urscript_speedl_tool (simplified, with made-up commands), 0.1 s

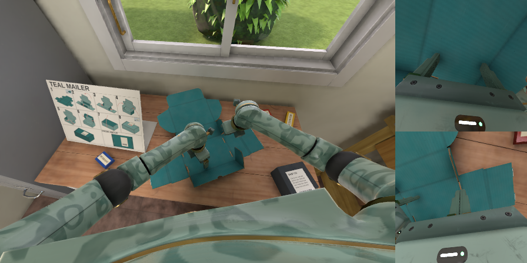R 146 577 381, -9 95 29, 95 0 30, 0. L 8 655 291, 8 100 3, 54 -2 -84, 96. Base. Head -10 56. Camera 672, 0 83 56, 100 0 0

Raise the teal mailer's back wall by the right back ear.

right: speedl(in_tool([0.188, -0.006, 0.014, 0.00, -0.14, 0.00]), a=5)
right: rq_move(243)
left: speedl(in_tool([-0.007, -0.011, 0.017, 0.00, 0.00, 0.00]), a=5)
left: rq_move(33)
set_base([0.000, 0.000, 0.00])
set_head([0.00, 0.00])
